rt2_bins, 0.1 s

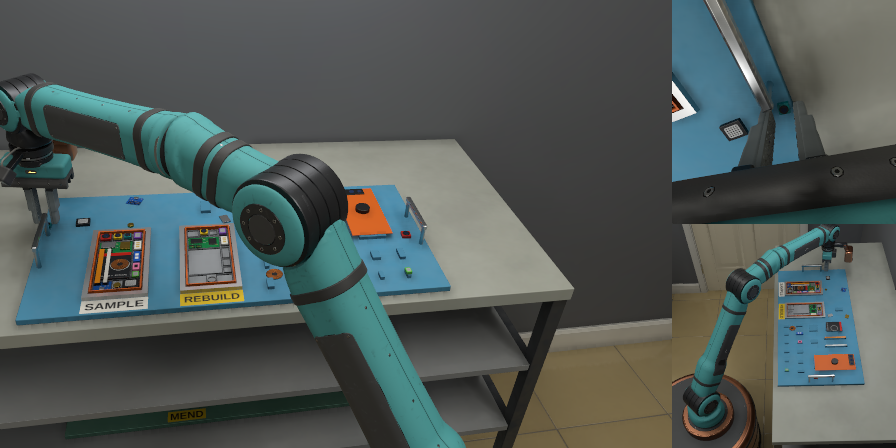R 650 671 36, 0 0 -100, 8 100 0, 20. Camera -384 334 710, 82 -17 -55, -15 -99 8

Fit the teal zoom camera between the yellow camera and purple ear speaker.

0 128 128 127 128 128 128 208
